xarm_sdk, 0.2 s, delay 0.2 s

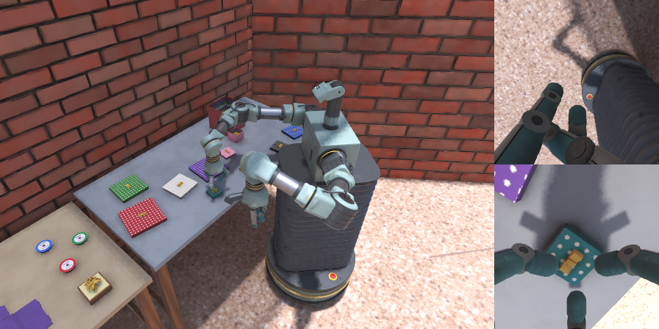R 547 17 879, -1 0 -100, -70 71 0, 36, tips 0 -26 132, 22 13 133, -22 13 133. L 402 423 1085, 0 0 -100, 69 -72 0, 32, tips 0 -34 130, 16 -14 157, -15 -7 155. Base. Camera 487 1148 1936, -6 -76 -64, -100 9 -1
right.set_servo_cartesian([547.1, 17.2, 879.1, 179.9, -0.5, -135.4])
right.set_gripper_position(214)
right.move_thumb(0.0, -26.2, 132.2)
right.move_index(22.3, 12.7, 132.7)
right.move_middle(-22.4, 12.8, 132.5)
left.set_servo_cartesian([402.4, 422.9, 1084.6, -179.9, 0.0, 44.0])
left.set_gripper_position(191)
left.move_thumb(0.0, -33.6, 130.0)
left.move_index(16.4, -14.4, 156.6)
left.move_middle(-14.7, -7.4, 155.4)
base.move(0.0, 0.0, 0.0)

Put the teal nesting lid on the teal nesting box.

right.set_servo_cartesian([551.9, 34.9, 877.2, 180.0, -0.1, -142.8])
right.move_thumb(0.0, -25.6, 131.9)
right.move_index(21.9, 12.8, 132.5)
right.move_middle(-22.2, 12.6, 133.0)
left.set_servo_cartesian([402.4, 422.5, 1084.7, -179.9, 0.0, 44.0])
left.set_gripper_position(194)
left.move_thumb(0.0, -33.3, 130.1)
left.move_index(16.5, -14.4, 156.8)
left.move_middle(-15.0, -7.8, 155.3)
base.move(0.1, 0.0, 0.0)
